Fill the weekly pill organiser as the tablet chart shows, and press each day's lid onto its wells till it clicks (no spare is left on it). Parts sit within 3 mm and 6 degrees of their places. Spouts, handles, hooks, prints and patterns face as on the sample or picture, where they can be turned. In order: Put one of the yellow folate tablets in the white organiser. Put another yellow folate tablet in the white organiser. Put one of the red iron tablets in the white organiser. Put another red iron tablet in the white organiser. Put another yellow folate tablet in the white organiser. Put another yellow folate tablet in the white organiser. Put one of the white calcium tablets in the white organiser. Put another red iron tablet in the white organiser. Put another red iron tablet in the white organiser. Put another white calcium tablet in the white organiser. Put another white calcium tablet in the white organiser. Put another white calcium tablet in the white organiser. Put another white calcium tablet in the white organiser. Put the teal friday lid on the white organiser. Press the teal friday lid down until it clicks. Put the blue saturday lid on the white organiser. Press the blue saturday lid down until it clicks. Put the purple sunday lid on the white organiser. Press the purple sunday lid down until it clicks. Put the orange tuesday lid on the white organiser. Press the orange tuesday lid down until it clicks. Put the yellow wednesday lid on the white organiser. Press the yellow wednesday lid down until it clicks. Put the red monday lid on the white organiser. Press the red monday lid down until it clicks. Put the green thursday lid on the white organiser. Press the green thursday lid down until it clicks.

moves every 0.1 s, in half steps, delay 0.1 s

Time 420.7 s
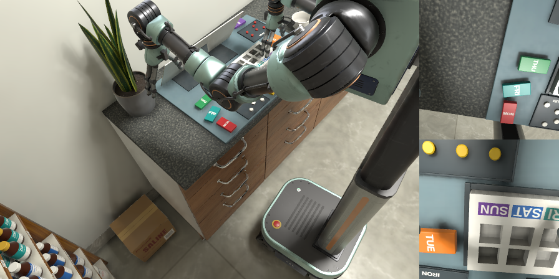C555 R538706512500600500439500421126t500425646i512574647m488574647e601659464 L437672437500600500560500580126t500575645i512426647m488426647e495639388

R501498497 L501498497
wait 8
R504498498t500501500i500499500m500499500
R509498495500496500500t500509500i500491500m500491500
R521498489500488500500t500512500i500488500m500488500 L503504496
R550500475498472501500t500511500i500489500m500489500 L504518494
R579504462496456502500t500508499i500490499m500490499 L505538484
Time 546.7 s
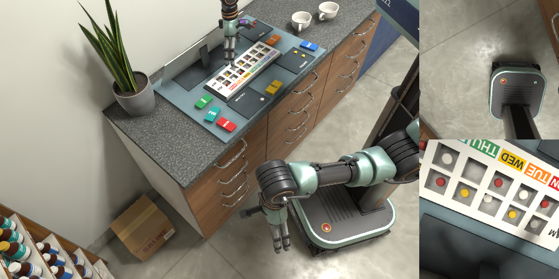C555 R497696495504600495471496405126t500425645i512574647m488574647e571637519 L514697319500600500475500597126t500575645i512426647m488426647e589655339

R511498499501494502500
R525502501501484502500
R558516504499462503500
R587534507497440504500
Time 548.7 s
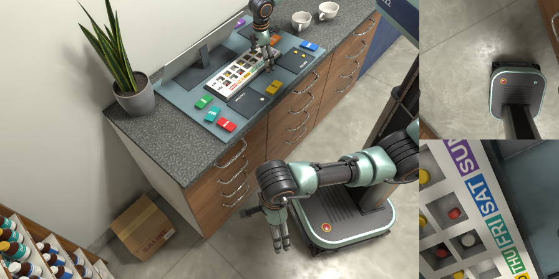C555 R524715500502600495540495408126t500425646i512574647m488574647e590625532 L514697319500600500475500597126t500575645i512426647m488426647e589655339

R475486464500452500500
R463494449500432500500
R458498443500424500500
R460498448500428500500
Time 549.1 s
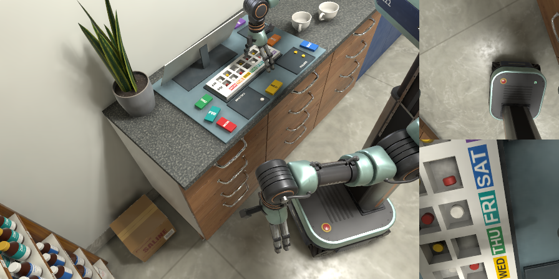C555 R519712494504600496565495424126t500424646i512574647m488574647e588635525 L514697320500600500475500597126t500575645i512426647m488426647e589655339

R473506464500450500500
R487514480500472500500
R499520494500488500500
R504522498
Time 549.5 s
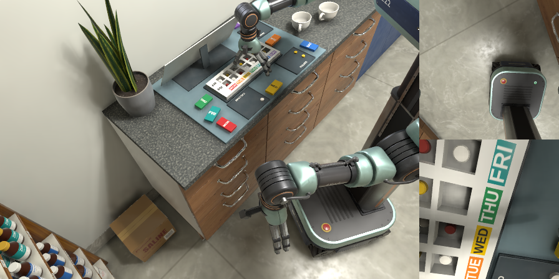C555 R513714485506600497588494453126t500424646i512574647m488574647e585647512 L513697319500600500475500597126t500575645i512426647m488426647e589655339

R503516501
hold
R497502499t500502500
R493502499
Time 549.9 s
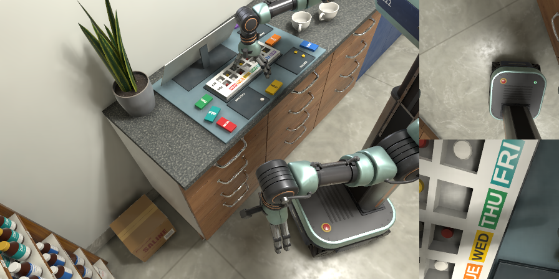C555 R512717485505600498589495455126t500423645i512574647m488574647e585648510 L514697319500600500475500597126t500575645i512426647m488426647e589655339

R491504500t500503500
R492504502
R496504502t500503501
R502504499
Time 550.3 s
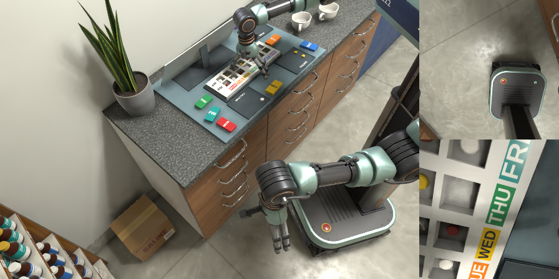C555 R510718485505600498589494455126t500424645i512574647m488574647e584649508 L513697319500600500475500597126t500575645i512426647m488426647e589655339

R506502499t500500501
R509498500
R504498500
R497496499
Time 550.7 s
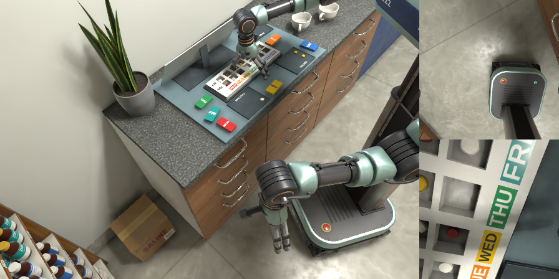C555 R511718485505600498589494455126t500424645i512574647m488574647e584649508 L514697319500600500475500597126t500575645i512426647m488426647e589655339

R497490499
R499480498
R502456499501504502500
R500434500503512501500
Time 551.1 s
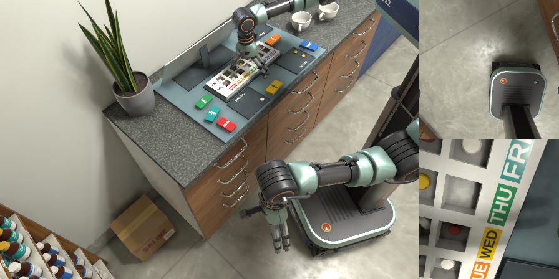C555 R510717485506600497589494455126t500425646i512574647m488574647e583649509 L514697319500600500475500597126t500575645i512426647m488426647e589655339

R498418501502532499500
R492418502502552499500
R487436502504572498500
R483458502505588497500
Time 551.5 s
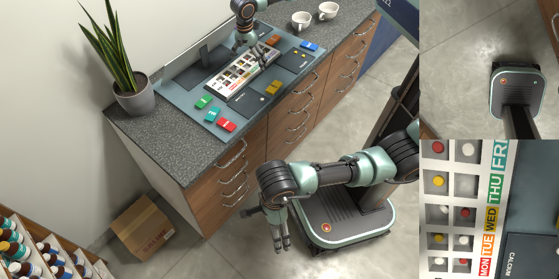C555 R509702486505600498578495437126t500425646i512574647m488574647e580642517 L514697319500600500475500597126t500575645i512426647m488426647e589655339

R483480502505596497500
R484492504504596498500
R486498503504596498500
R486498503505594497500
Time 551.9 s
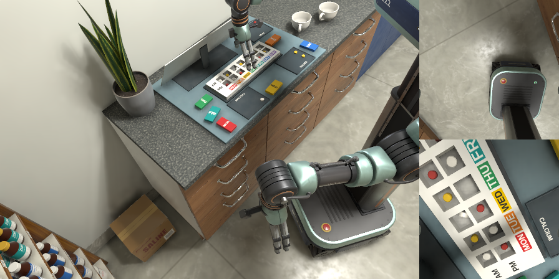C555 R505697486505600498525497403126t500425646i512574647m488574647e576641517 L514697319500600500475500597126t500575645i512426647m488426647e589655339

R487498502505584497500
R487498502504570500500
R492498502503548501500
R498496501500526500500
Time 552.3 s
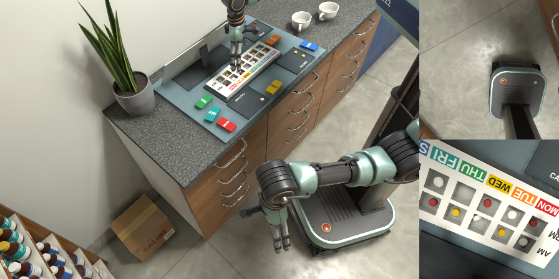C555 R502697487506600498465500406126t500425646i512574647m488574647e574642515 L514697319500600500475500597126t500575645i512426647m488426647e589655339

hold
hold
hold
R499498498501506502500
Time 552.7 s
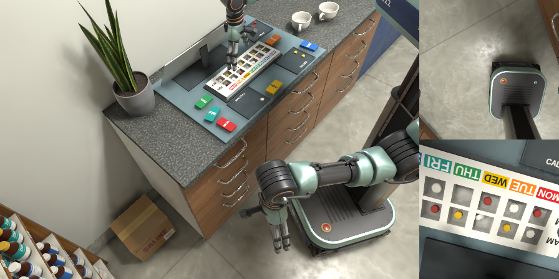C555 R501696487505600497455500411126t500425646i512574647m488574647e573642515 L514697319500600500475500597126t500575645i512426647m488426647e589655339

R493498499503514501500
R479500499504536503500
R466502499503560505500
R454514499502578508500
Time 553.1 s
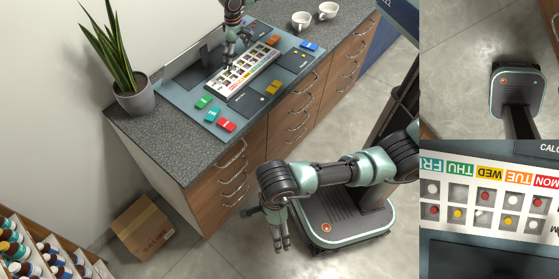C555 R498697487504600498439501420126t500425646i512574647m488574647e572643513 L514697319500600500475500597126t500575645i512426647m488426647e589655339

R447532498503590510500
R449558497503590510500
R453572497500582509500
R466572499499560507500
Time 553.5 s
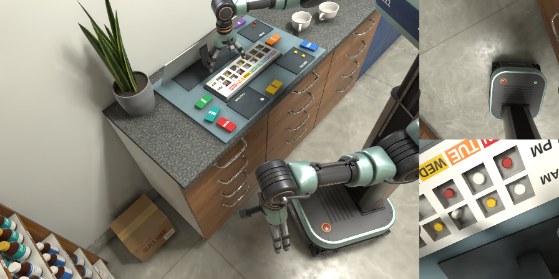C555 R487706487497600499405497470126t500425646i512574647m488574647e568648504 L514697319500600500475500597126t500575645i512426647m488426647e589655339

R479562499500538504500
R494540501500518504500
R500518500
R501504497
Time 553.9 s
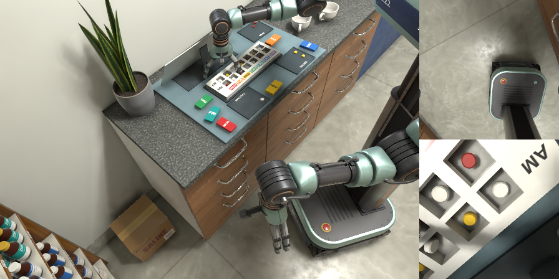C555 R483717487494600500400494495126t500424645i512574647m488574647e565651497 L514697319500600500475500597126t500575645i512426647m488426647e589655339

R502504495t500501500
R502502495
R503498496
R503488496
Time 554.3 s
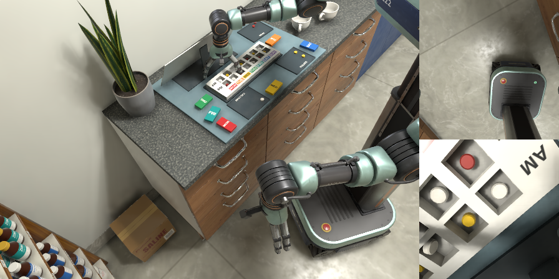C555 R482717487495600500400495494126t500424645i512574647m488574647e564651496 L514697319500600500475500597126t500575645i512426647m488426647e589655339

R506476499t500502501
R513472509
R528478524
R552486550
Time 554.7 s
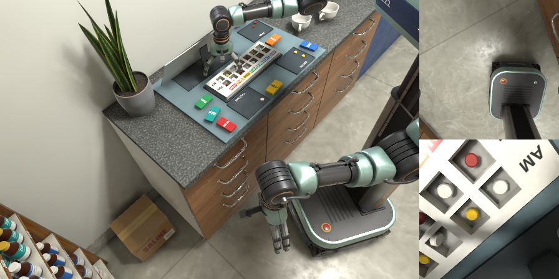C555 R484713488494600500400494494126t500425646i512574647m488574647e566650498 L514697319500600500475500597126t500575645i512426647m488426647e589655339

R574494570
R583496579t500499500
R581498575
R559498553
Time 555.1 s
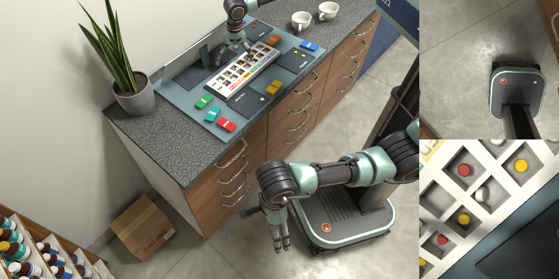C555 R498712502493600500400493494126t500425646i512574647m488574647e577642516 L514697319500600500475500597126t500575645i512426647m488426647e589655339

R532500528
R513506509
R505514502
R502514499
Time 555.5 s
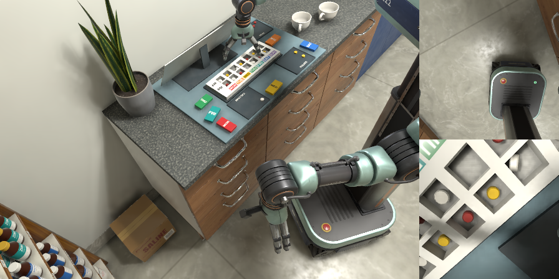C555 R504713507494600500400494494126t500424646i512574647m488574647e582633526 L514697319500600500475500597126t500575645i512426647m488426647e589655339

R503510501
R504506500
R507502501t500501500
R509502504
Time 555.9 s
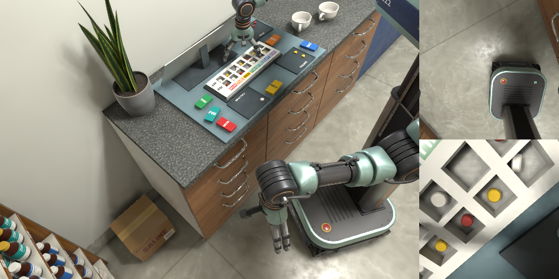C555 R504715508494600500400494494126t500424645i512574647m488574647e582635525 L514697319500600500475500597126t500575645i512426647m488426647e589655339

R511502508
R508502507
R506502504
R505500502t500502501
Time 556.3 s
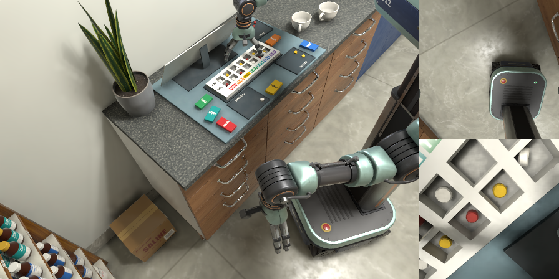C555 R505716509494600500400494494126t500424645i512574647m488574647e583633526 L514697319500600500475500597126t500575645i512426647m488426647e589655339

R504496500
R502488499t500503501
R503480501
R507480505t500501500
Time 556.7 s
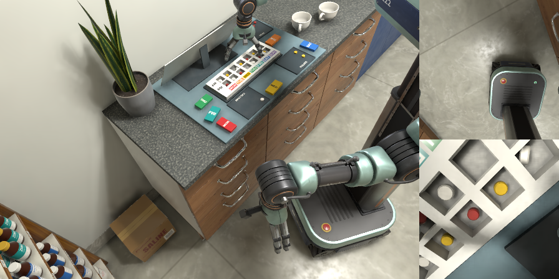C555 R506714509494600500400494494126t500426646i512574647m488574647e583632527 L514697319500600500475500597126t500575645i512426647m488426647e589655339

R513484512t500499500
R522490525
R526496534
R523508528
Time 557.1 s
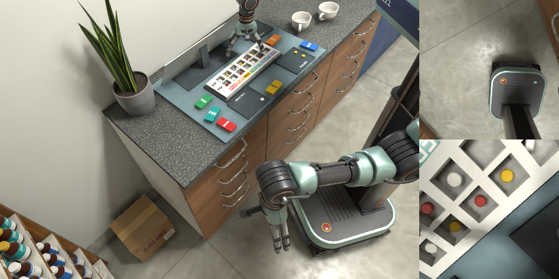C555 R508712513494600500400494494126t500425646i512574647m488574647e583625532 L514697319500600500475500597126t500575645i512426647m488426647e589655339

R514518515
R506522504
R503518501
R502510499
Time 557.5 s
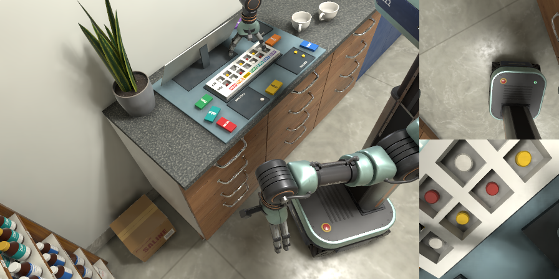C555 R511716516494600500400494494126t500425646i512574647m488574647e585623533 L514697319500600500475500597126t500575645i512426647m488426647e589655339

R504502498
R507502496t500501500
R510502493
R512504489
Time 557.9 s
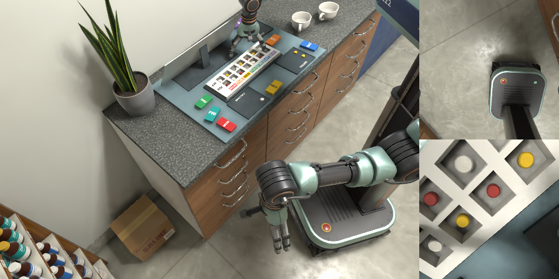C555 R511717516494600500400494494126t500425645i512574647m488574647e585625532 L514697319500600500475500597126t500575645i512426647m488426647e589655339

R512506489
R510506493
R505508497
R501506502
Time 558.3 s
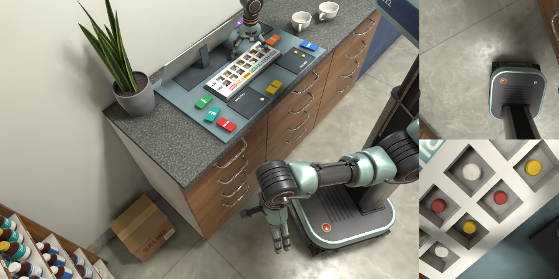C555 R512717514495600500400495494126t500423644i512574647m488574647e586626532 L514697319500600500475500597126t500575645i512426647m488426647e589655339

R497506504t500503502
R501504502t500504502
R504502500
R506496499t500506503
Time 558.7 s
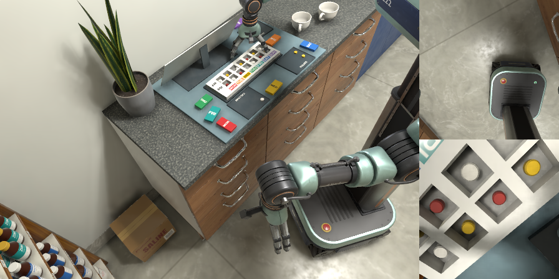C555 R512717514495600500400495495126t500422644i512574647m488574647e586627531 L514697319500600500475500597126t500575645i512426647m488426647e589655339

R504486498t500506503
R499460494500498504500
R492436484501492502500t500504501
R480418456503478501500t500499499
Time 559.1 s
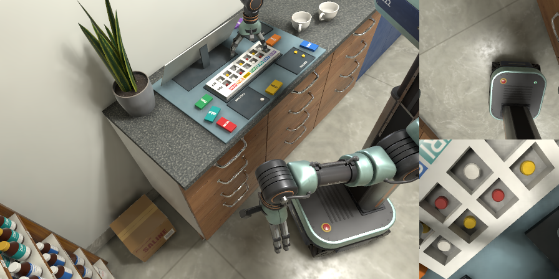C555 R512712514494600500400494493126t500428647i512574647m488574647e585622534 L514697320500600500475500597126t500575645i512426647m488426647e589655339

R468418429502462499500t500497498
R456432410503452501500
R454458409503452501500
R465480431503464501500t500499500
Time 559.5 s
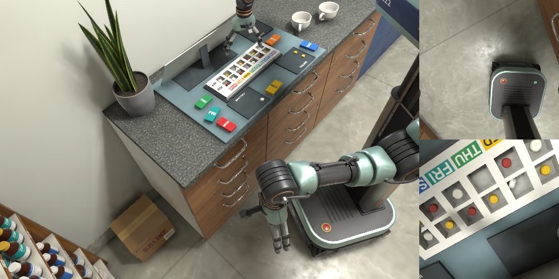C555 R504698499494600500406494467126t500426645i512574647m488574647e580621533 L514697319500600500475500597126t500575645i512426647m488426647e589655339

R479492455502476499500
R493498481500488500500
hold
R504498500
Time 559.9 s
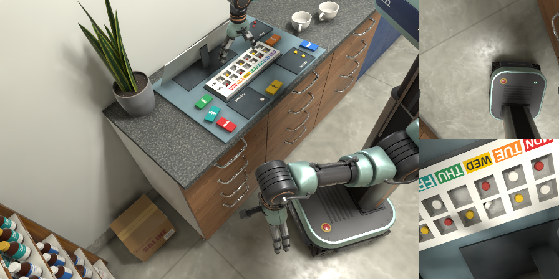C555 R500696491494600500412495453126t500425645i512574647m488574647e577637522 L513697319500600500475500597126t500575645i512426647m488426647e589655339

hold
R503498501500502500500
R504504507500506500500
R508512521500516500500
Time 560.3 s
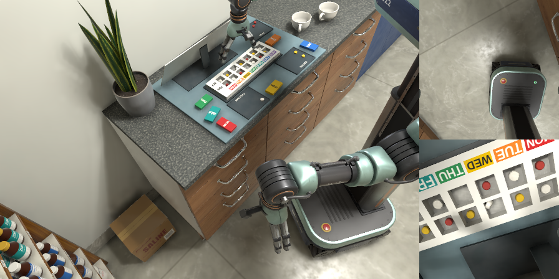C555 R500697492494600500412495453126t500425646i512574647m488574647e577636522 L514697319500600500475500597126t500575645i512426647m488426647e589655339

R518536549498536501500
R526556572496552502500
R527572576496552502500
R523574562498542501500
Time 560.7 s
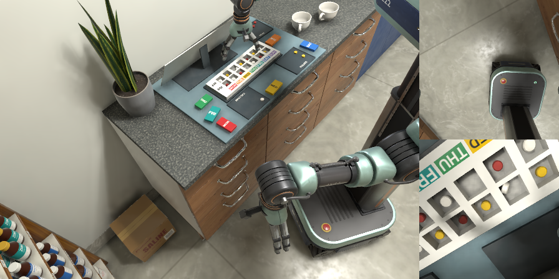C555 R503706503494600500402494479126t500425646i512574647m488574647e580631527 L514697319500600500475500597126t500575645i512426647m488426647e589655339

R514560536498526501500
R505536511500512500500
R502514499
R502504499
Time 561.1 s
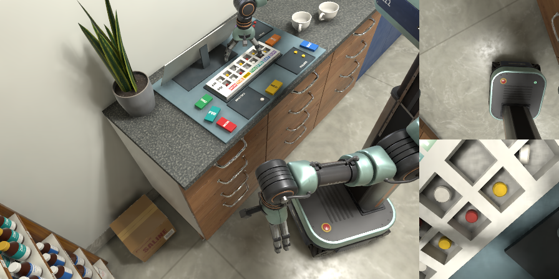C555 R505717509494600500400494495126t500424645i512574647m488574647e583633526 L514697319500600500475500597126t500575645i512426647m488426647e589655339

R500502496
R496500493t500502501
R498498492
R499496494t500503501
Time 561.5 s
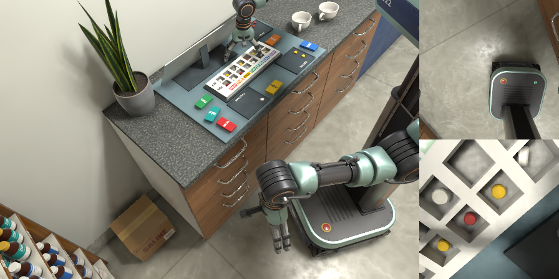C555 R505717509495600500400495495126t500423645i512574647m488574647e583635524 L514697319500600500475500597126t500575645i512426647m488426647e589655339

R500486496t500504501
R504474498
R511472508t500502501
R520478521t500499500
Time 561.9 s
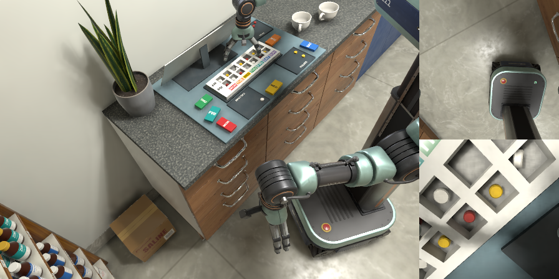C555 R505714509494600500400494495126t500426646i512574647m488574647e583633526 L513697319500600500475500597126t500575645i512426647m488426647e589655339

R531490534
R535498538
R525510528
R513520512
